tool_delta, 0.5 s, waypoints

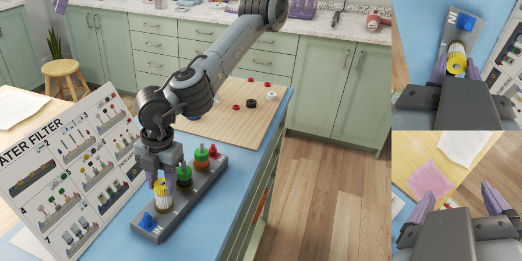R -470 286 1139, -44 88 -20, -42 0 91, 94. L -84 534 534, 0 100 0, -90 0 43, 38. Base. Camera 638, -1 58 82, 100 1 0

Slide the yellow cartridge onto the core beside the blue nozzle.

R500500500 L500500506500500500517 B500500500
